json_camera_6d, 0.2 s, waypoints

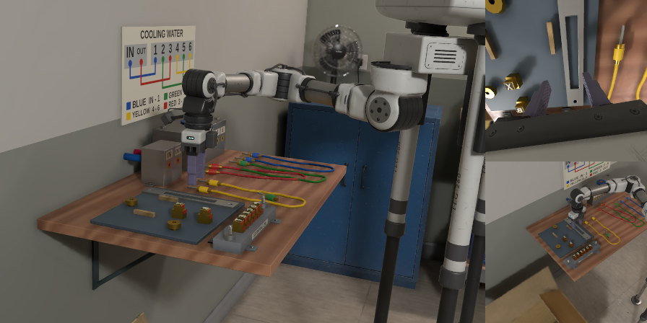R -112 36 1399, -6 97 25, 21 -23 95, 54. Base. Camera 470, 6 -97 -25
{"arm": {"position": [-0.112, 0.036, 1.399], "rotation": [-0.975, -0.107, 0.195, 0.215, -0.235, 0.948], "gripper": 0.054}, "base": [0.000, 0.000, 0.000]}

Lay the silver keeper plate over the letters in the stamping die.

{"arm": {"position": [-0.123, 0.038, 1.417], "rotation": [-0.940, -0.137, 0.313, 0.337, -0.222, 0.915], "gripper": 0.054}, "base": [0.000, 0.000, 0.000]}
